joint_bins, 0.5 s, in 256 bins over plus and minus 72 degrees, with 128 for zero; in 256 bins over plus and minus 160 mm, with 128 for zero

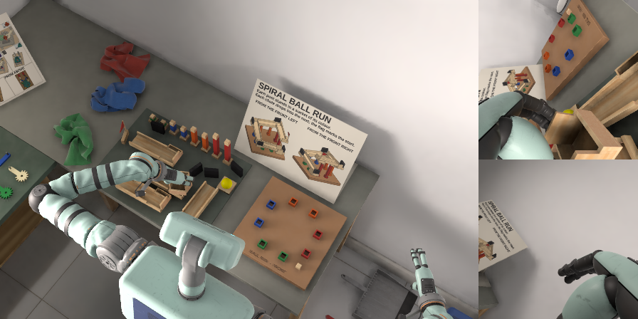R joints 4 63 47 106 126 -78 -7, 457 -462 1043, 49 29 -82, 71 41 57, 81, tips 13 -10 103, 18 89 104, 3 90 105. L joints -1 81 8 135 94 -60 -12, 405 300 870, 31 15 -94, -43 90 1, 51, tips 13 -7 104, 18 -70 105, 3 -71 105. Torso joints 175. Base. Camera -203 -299 2501, 42 25 -87, 53 -85 1

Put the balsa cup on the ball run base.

128 128 128 128 128 128 128 255 128 128 128 128 128 128 128 128 128 173 119 89 127 142 115 112 114 128 128 128 128 128 128 128 128 128 128 128 128 128
